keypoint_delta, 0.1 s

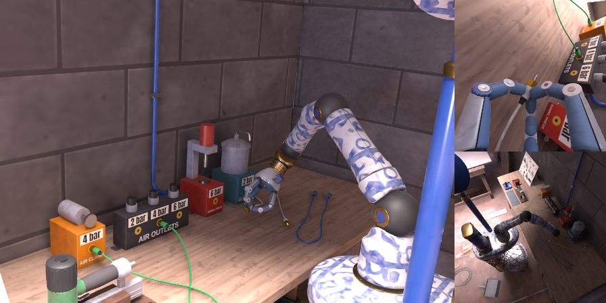R 110 619 1495, -55 71 -43, -82 -35 46, 10, tips 0 -16 133, 7 4 129, -12 8 133. Base. Camera 693, 2 28 96, 100 -6 0

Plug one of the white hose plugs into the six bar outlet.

R496500479474495525494502521t500511491i498497499m507490493 B500500500
